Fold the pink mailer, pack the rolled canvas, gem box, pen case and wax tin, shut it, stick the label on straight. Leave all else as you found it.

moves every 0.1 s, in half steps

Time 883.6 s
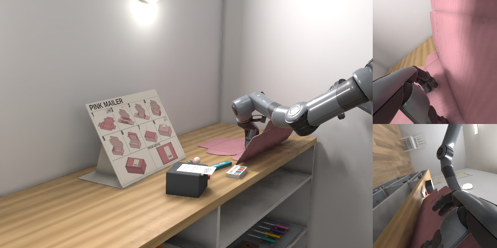C513 R620608743431572503459464416070t517503624i527590624m506590625r484590621e736602724 L572633737499600501458500409067t517495624i527412625m506411625r484410621e597579636

R523522486
R548542468 L499522496
R556556461502500502500
R553564463
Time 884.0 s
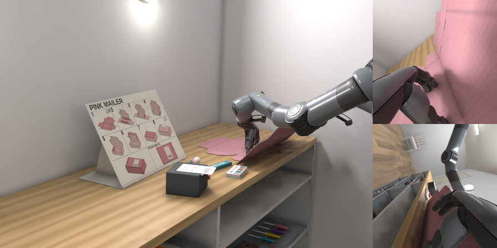C513 R627614739430572503459464417070t517503624i527590624m506590625r484590621e745601714 L572633737499600501458500409067t517495624i527412625m506411624r484410621e597579636

R546572468502500502500e540488434
R540576471502500502500e529488442 L499520496
R533580477502498502500e520490457 L501508494
R526584482 L506494491
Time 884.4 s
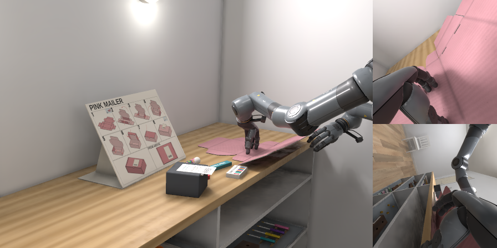C513 R638632731428569505460464416070t517503624i527590624m506590625r484590621e752598701 L572633737499600500459500409069t517496624i527411625m506410625r484410621e596579636

R519586487502500500500 L512480490t500501500
R514588490 L519468487
R507572495502500502500 L521474484498504502500
R500536500 L514490488
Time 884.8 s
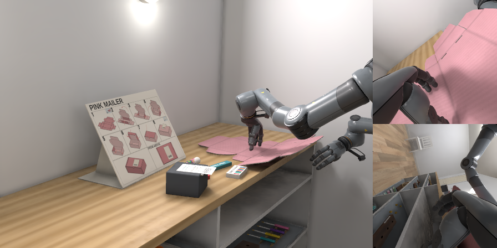C513 R641650729427568506460465415070t517503624i527590624m506590625r484590621e751599698 L575628734498600499457498410069t517496624i527410625m506410625r484410621e595581632

hold
R500500500500500498500
hold
hold
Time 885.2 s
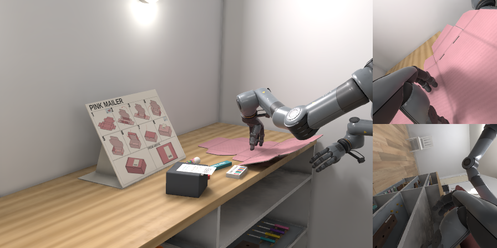C513 R641651729428569506460465415070t517503624i527590624m506590625r484590621e751599698 L576628734498600498457498410069t517496624i527410625m506410625r484410621e595581631

R500526500500498502500 L516490491504504499500
R500550500499496504500 L534482480506510499500
R498538500 L560488462504516501500
L577498447504518503500
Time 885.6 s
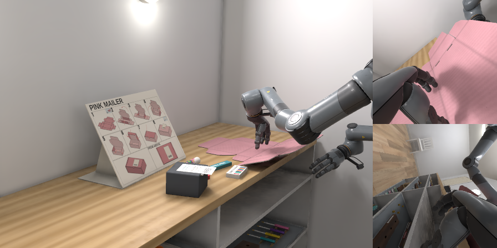C513 R641657729426567504462464415070t517503624i527590624m506590625r484590621e748600699 L581625731498600501453500412069t517496624i527410625m506410625r484410621e596585625

L568516451502514502500
L549530466
L528536483
L514536492
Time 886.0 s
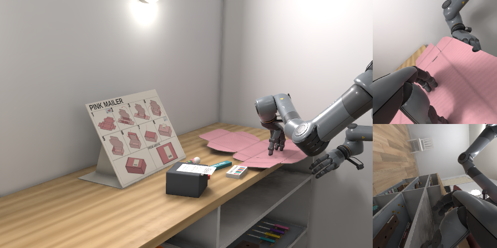C513 R641658729426567504462464415070t517503624i527590624m506590625r484590621e748600699 L594629722497600503446501416069t517496624i527410625m506410625r484410621e599591615

L505530497
L500522498
L498520498
L498520498i500499500
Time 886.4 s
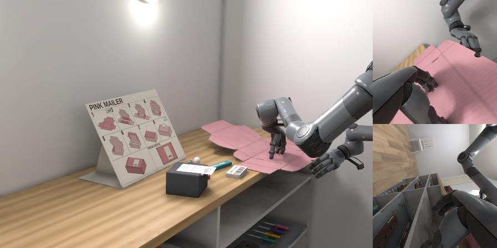C513 R641658729426567504462464415070t517503624i527590624m506590625r484590621e748600699 L595633721497600503446501416069t516497624i527411625m506410625r484410621e600591615

R498502502
hold
Lt501499500i500498500m500499500
Re485508479
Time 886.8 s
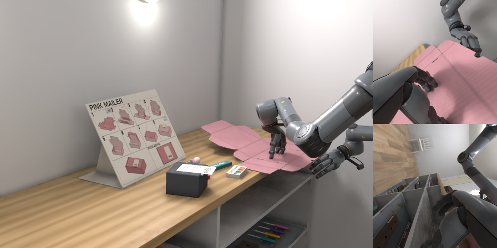C513 R641658729426567504462464415070t517503624i527590624m506590625r484590621e748600699 L595633721497600503446501416070t516497624i527411625m506410625r484410621e600591615

Re469516458 Li500498500
Re462518452 Li500497499
R499502504e459516454
R499502504e466510463
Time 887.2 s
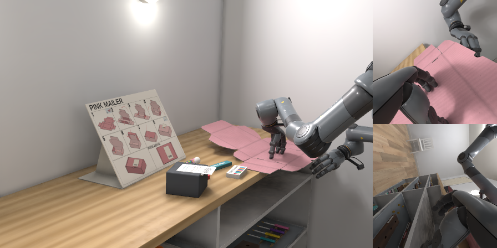C513 R641658729426567504463464415070t517503624i527590624m506590625r484590621e741604690 L595633721497600503446501416070t516497623i528410624m506410625r484410621e600591615

Re483504483
hold
Lt502499500
hold
Lt502498500
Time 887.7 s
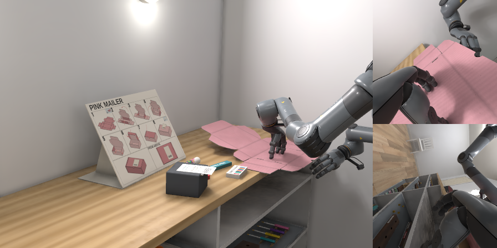C513 R641658729426567504462464415070t517503624i527590624m506590625r484590621e739604688 L595633721497600503446501416071t517497623i528409624m506410624r484410621e600591615

R502488500498500498500e511496504
R509458497497498495500e540484517 Li500500501
R511436498497498495500e559476535 Lt502498501
R504432501494496497500e546480539
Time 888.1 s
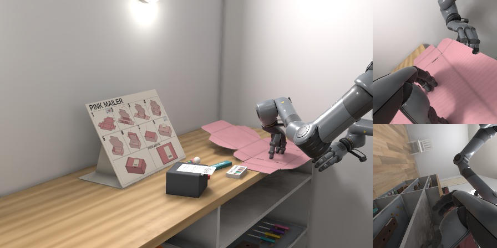C513 R643650728428569503462464415070t517503624i527590624m506590625r484589621e746601691 L595633721497600503446501416071t517497623i528409625m506410624r484410621e600591615

R495438507494496497500r500502499
R485444516493496495500 Lt502498501i500501500
R480450519492498490500
R480456521491500484500r500503500
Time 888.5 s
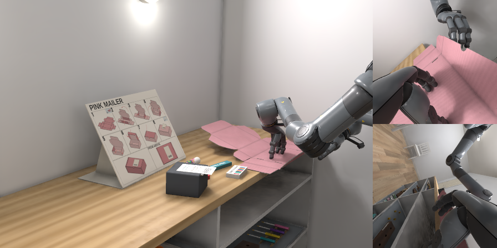C513 R641637731433574497462462415070t517503624i527590624m506590625r484589621e748601699 L595633722497600503446500416070t517497624i528409625m506410625r484410621e600591615

R480460523490504478500
R478464522491504472500r500503500
R476470522493506470500
R473476524495508471500 Lt501498500i500502500
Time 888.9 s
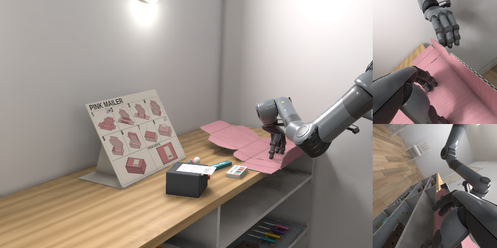C513 R638631735450586494452467418070t517503624i527590624m506590625r484590621e744602710 L594633722496600503446500416071t517497624i528409625m506410625r484410621e600591616

R469482523495508471500
R468490521495506471500 L501520494
R467496523495506471500
R469504523497506473500
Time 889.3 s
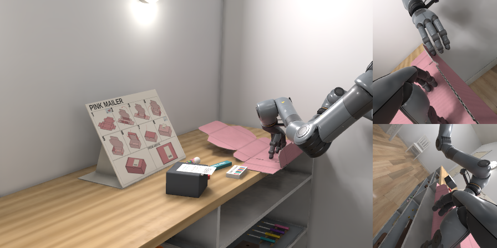C513 R632628739469595493444476421070t517503624i527590624m506590625r483592621e736603722 L595633722496600503446501416071t516497624i528410625m506410625r484410621e600591615

R474510520498504479500 Lt503497500
R484510511498502487500 Li500502501
Rr500499500
R497506504500502498500
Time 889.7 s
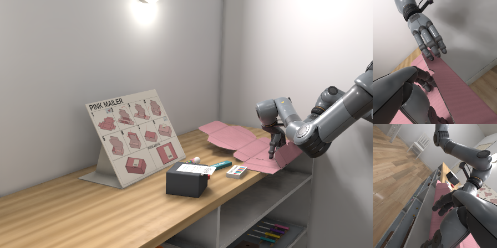C513 R630629740476597492441479422070t517503624i527590624m506590625r483592621e731603727 L594633721497600503446501416071t516497623i528410625m506409625r484410621e600591615

R506506499501500506500r500498500 Lt504497500
R523504486502498523500 Li500503500
R537508474505496538500r500497501
R544520469506492548500e564496406 Lm500501500
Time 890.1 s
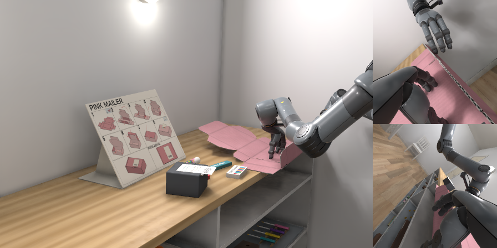C513 R635629736457590494449470420070t517503624i527590624m506590625r484590621e739602719 L594633721497600503446501416071t516497623i528410625m506410625r484410621e600591615

R539512476506496536500 Lt504497501
R525470494500510498500
R512434514496520465500r500501500 Li500503500
R497426526494524454500
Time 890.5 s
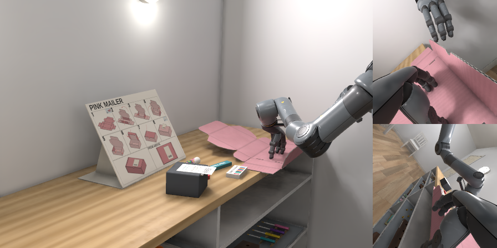C513 R641623735457590497443471423070t517503624i527590624m506590625r484589621e746601712 L595633722497600503446501416070t517496623i528410625m506410625r484410621e600591615

R483434538492530456500
R462448552492538464500
R446462563493544472500
R434468571494548475500e419502565
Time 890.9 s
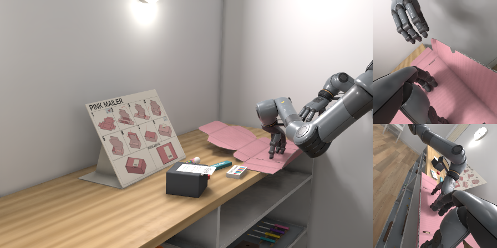C513 R633611748486599499417488446070t517503624i527590624m506590625r484590621e734601729 L595633722497600503446501416070t517497623i528410625m506410625r484410621e600591615

R428470574496548477500e412496561
R422474573497544483500e413490555
R416476572497542491500
R412478572499542496500
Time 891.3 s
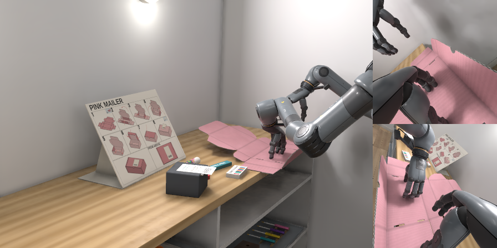C513 R618605762497600499404497473070t517503624i527590624m506590625r484590621e715599741 L595633722497600503446501416070t517497623i528410625m506410625r484410621e600591615

R408480573500542498500 Lt504497501
R406482572502540498500
R406482570502540500500
R406480570502540500500 Li500503501
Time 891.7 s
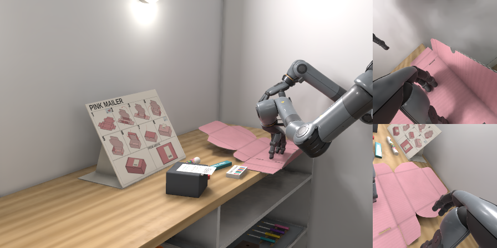C513 R596600779499600499400499508070t517503624i527590624m506590625r484590621e696593748 L595633722497600503446500416070t517497624i528410625m506410625r484410621e600591615

R420484561502534498500
R456494533502518500500 Lt503497501
R486502510
hold
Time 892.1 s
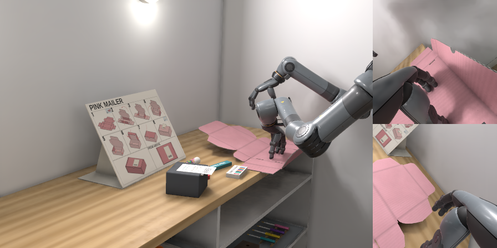C513 R588598786500600500402500519070t517503624i527590624m506590625r484590621e686588751 L595632722497600503446500416069t517496624i528410625m506410625r484410621e600591615

Lt503498500i500504500
hold
hold
R496504497
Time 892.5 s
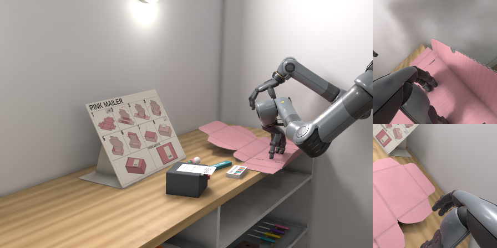C513 R588598786500600500402499519070t517503624i527590624m506590625r484590621e687588751 L595633722497600503446501416070t517496624i527410625m506410625r484410621e600591615

hold
Lt503497500i500503500m500499500
hold
hold
R459526513499498496500
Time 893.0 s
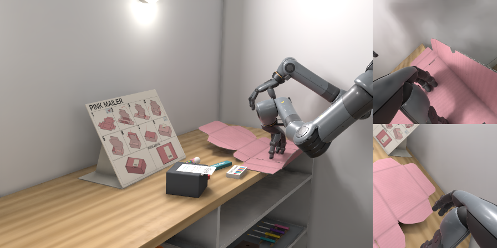C513 R587599786500600500402500519070t517503624i527590624m506590625r484590621e687588750 L595633722497600503446501416070t517497623i528410625m506410625r484410621e600591615

R418548524497496493500
R402556525497496491500
R407556522499496492500 Li500503500
R430556518
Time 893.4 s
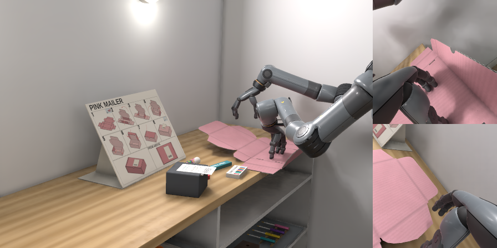C513 R568611790506600499401507516070t517503624i527590624m506590625r484590621e670578750 L595633722497600503446501416070t517496623i528410624m506410625r484410621e600591615

R455558512500498498500
R481560505
R496556499 Lt502498500
R507540495
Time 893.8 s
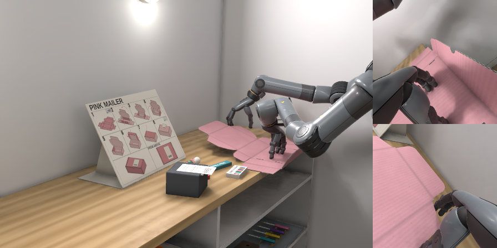C513 R565622791507600499401507515070t517503624i527590624m506590625r484590621e664576747 L595633722497600503446501416070t517496623i527410624m506410624r484410621e600591615

R516516493
R518494491
R518482489 Lt502498501i500503501
R516478489500500500500
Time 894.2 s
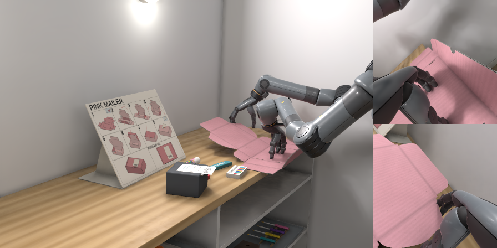C513 R568620790506600499401506516072t517503624i528595624m506590625r484590621e668580748 L595633722497600503445501416070t517497623i527411624m506410624r484410621e600591615

R518476489498502500500i499493502
R527466485493504505500i499492502 Lt502497501
R536454478486508510500i499490502 Li500502500
R548452472479510513500i499489501
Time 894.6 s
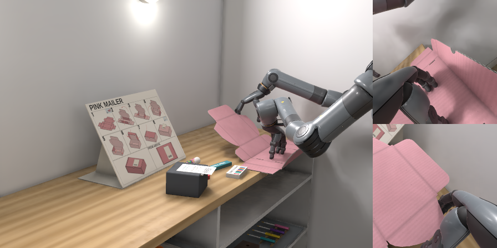C513 R573612786501600494402502521071t517504624i528592625m506590625r484590621e675584748 L595633721497600503445501416069t517496624i527411625m506410625r484410621e600591615

R552452473477510514500i499491501
R554458471477510516500 Li500501500
R556458469477512514500i500497500 Lt502498500
R559460468474512510500i500499500
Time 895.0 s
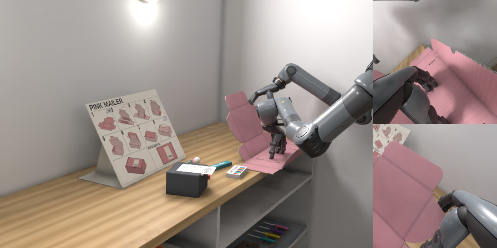C513 R586600778486596476405494531067t517504624i527585625m506590625r484590621e687592745 L595633721497600503445500416070t517496624i527411625m506409625r484410621e600591615

R561464468473510505500i500501499 Lm500501500
R561470466473508501500e529524477
R561476466474506499500i500502500 Lt502498500
R563482465476504498500i500502500
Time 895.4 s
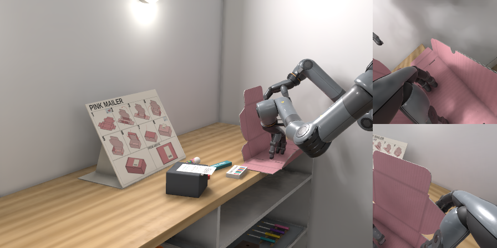C513 R600594770483590459407499537069t517504624i527589625m506590625r484590621e694598740 L595633721497600503445501416070t517497624i527411625m506410625r484410621e600591615

R561488468480502498500
R536494480488500498500
R505500497i500499500 Li500501501
R464508518508498499500 Li500500501
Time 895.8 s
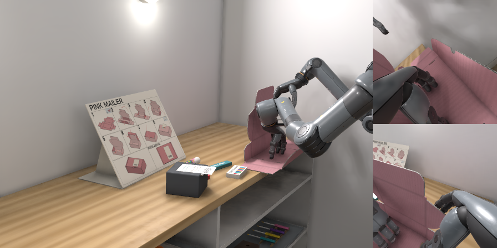C513 R606592767483587454407502538070t517504624i528590625m506590625r484590621e698601738 L595633721497600503445501416069t517497623i527411625m506410625r484410621e600591615

R435514535518496501500
R423524543524494500500
R423532545529492499500
R425540543531490495500
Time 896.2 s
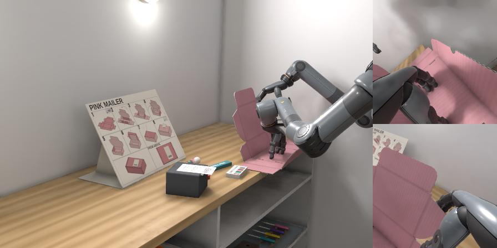C513 R590598776486594469406496533070t517504624i528590625m506590625r484590621e691595743 L595633721497600503445501416069t517496623i527411625m506410625r484410621e600591615

R427546542532488492500
R430552538529486487500i500499500 Li500500499
R438552542525488486500
R475538561507500493500i500499500
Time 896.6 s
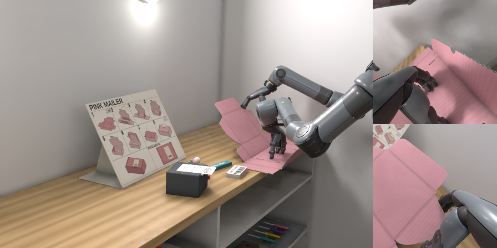C513 R578608785496599486403500524070t517504624i527589625m506590625r484590621e680587748 L595633721497600503445501416069t517496623i527410624m506410624r484410621e600591615

R515524576489512502500
R544520561485514503500i500501500
R559522531488508500500 Lt502499501
R571524501493504495500 Lm500499500
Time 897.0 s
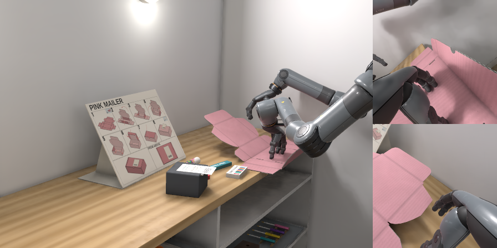C513 R588612795494597477405502532070t517504624i528590625m506590625r484590621e683587750 L595633721497600503445500416069t517497624i527411624m506411624r484410621e600591615

R572524483497500493500
R546518484
R515508495 Li500500501
R498502502498500498500
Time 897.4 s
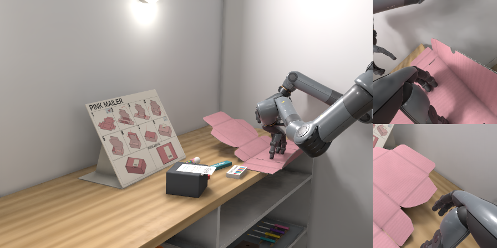C513 R597615792496597476405504532070t517504624i528590625m506590625r484590621e692592748 L595633721497600503445500416069t517496624i527411625m506410624r484410621e600591615

hold
Lt501499500
hold
Li500499500
hold
R499502504
hold
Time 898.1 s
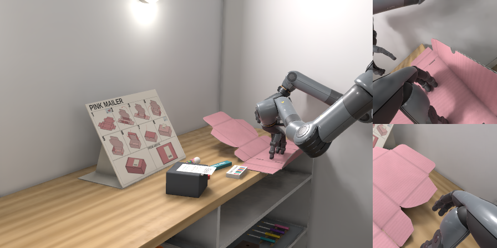C513 R597615792497597476405505531070t517504624i528590625m506590625r484590621e692591749 L595633721497600503446501416069t517496624i527410625m506410624r484410621e600591615

Lt501500500
hold
hold
R511530482499498496500
R525560462497498493500
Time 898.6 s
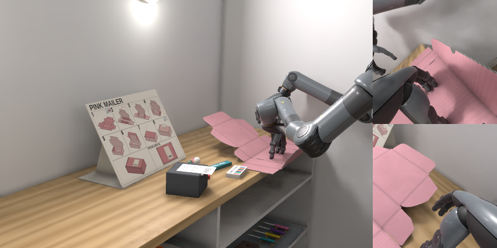C513 R598617791498597475405506531070t517504624i528590625m506590625r484590621e693592748 L595633721497600503446501416069t517496624i527410625m506410624r484410621e600591615

R517572460
R502568468 Lt502500500i500499499
R505544470
R518516469498500500500
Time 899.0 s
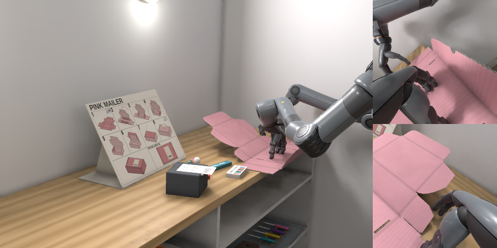C513 R601629783500597474405508531070t517504624i528590625m506590625r484590621e699598742 L595633721497600503446501416070t517496623i527410625m506410624r484410621e600591615

R529492477491498504500 Lt501500500i500499500
R533480486484496509500i500499500
R533478486480496511500e523510488
R532480481480496509500i500497501e521512484 Li500499501
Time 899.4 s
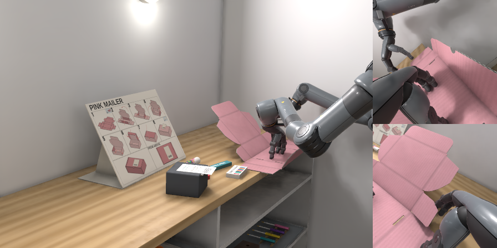C513 R608626778495594465404505528071t517504624i528592624m506590625r484590621e705601739 L595633721497600503446500416070t517497623i528410624m506410624r484410621e600591615

R526484478491496506500 Lm500500501
R516488477503496505500i500497501
R511492474509496504500i500497500
R507492473512494502500 Lt501500501
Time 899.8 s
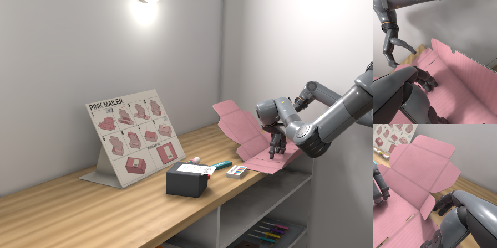C513 R613623772491593465403501526070t517504624i527590625m506590625r484590621e710603735 L595633721497600503446501416070t517496623i527411625m506410625r484410621e600591615

R499492473513492498500
R490490478515490497500 Lm500501500
R485492479517488497500
R482494476517488497500
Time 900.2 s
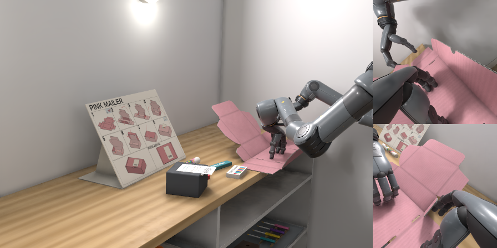C513 R612621767495597475402499519069t517504624i527588625m506590625r484590621e712603734 L595632721497600503446501416069t517496624i527411625m506410625r484410621e600591615

R475496471517490497500
R469498468517494497500i500501500 Li500498500
R465506469517496497500i500501499
R465512471515496497500
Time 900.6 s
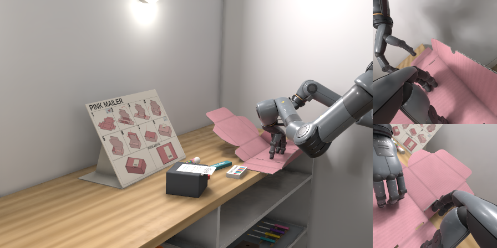C513 R606620761498599488401500514069t517504624i527589625m506590625r484590621e709603735 L595632721497600503446501416069t517496624i527411625m506410625r484410621e600591615

R464518475513496498500 Lm500500499
R463524481512498500500i500502500 Li500497499
R466528486511500498500 Lt501501499
R471530491511500498500
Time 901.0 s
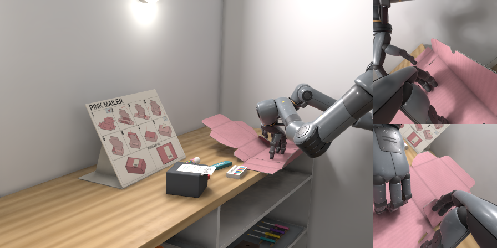C513 R600624757499600496401500512069t517504624i527589624m506590625r484590621e705604734 L595633721497600503446500416069t517496624i527410625m506410624r484410621e600591615

R480520496 Lm500500501
R496504501
R524480514489500502500
R550460529481500503500 Lt501501501
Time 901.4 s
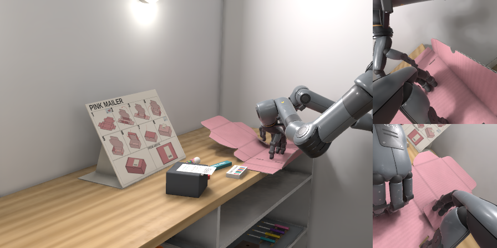C513 R599625757499600497401500512070t517504624i528590624m506590625r484590621e705604734 L595633721497600503446501416070t517496623i528409624m506410624r484410621e600591615

R563456546473504503500i500501501 Li500499501
R559464553473504503500i500500501 Li500500501
R532476534487484506500i500499500e512492514 Li500501500
R507488507503462507500 Li500502500m500498500
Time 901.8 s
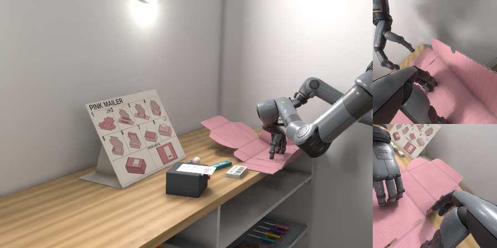C513 R610617765496598482400497509070t517504624i528590625m506590625r484590621e711602737 L595633722497600503446501416071t517497624i528409625m506411625r484410621e600591615

R495494493511454508500
R496496491512452510500
R496494491512452510500
R496494491514452511500 Li500503500
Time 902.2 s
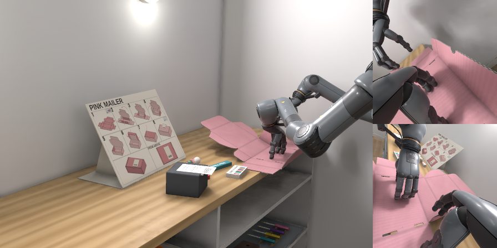C513 R610615764493599489404491473070t517504624i527590625m506590625r484590621e711599741 L595633722497600503446500416071t517497624i528408625m506410624r484410621e600591615

R494496491512452510500 Lt502500500
R494496491512452510500 Li500503501m500498501
R496494491512452510500 Li500504501
R497494491513454508500
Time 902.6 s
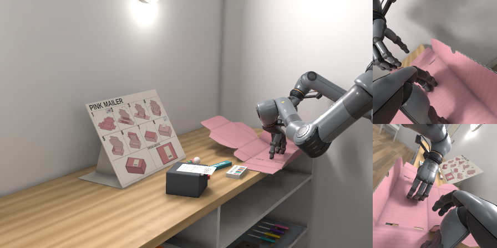C513 R609614761488599496421487440070t517504624i527590625m506590625r484590621e709596746 L595633722497600503446501416071t517497624i528409625m506410625r484410621e600591615

R495494493512454510500e481488515
R495496493512452510500 Li500505500
R496496491512452510500
R495496493513456508500
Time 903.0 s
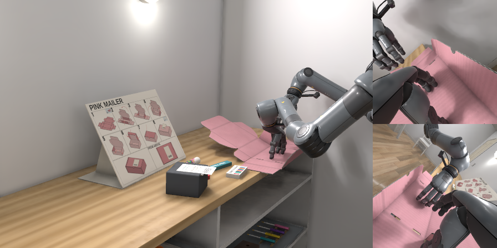C513 R609612760481598499445489417070t517504624i527590625m506590625r484590621e705593750 L595633722497600503446501416071t517497623i528409625m506410625r484410621e600591615

R496498497507472505500 Lt502499500
Lm500497500
hold
hold
L494520497
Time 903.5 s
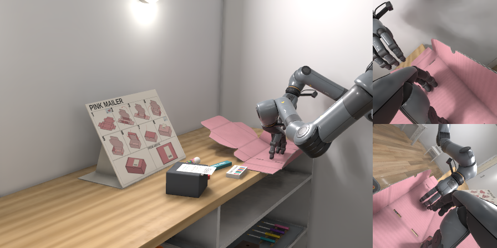C513 R608612759477597500460491409070t517504624i527590625m506590625r484590621e704591751 L595633722497600503446501416071t517497623i528410625m506409625r484410621e600591615

R493502503 L492520499 B498500500
R489502506 L487520502t501498501i500504500m500499500 B495500500
R484502509 L483520505 B492500500
R479500513 L479520506 B490500500
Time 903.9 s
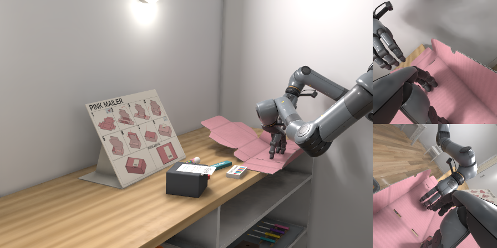C513 R608612759477597500460491409070t517504624i527590625m506590625r484590621e704591750 L595633722497600503445501416071t517497624i527410624m506409624r484410621e601591616

R477500514 L474520508 B488500500
R475500514 L472520509 B486500500
R473502515 L470520511i500504501 B485500500
R472502517 L470520511t501497501m500500501 B485500500
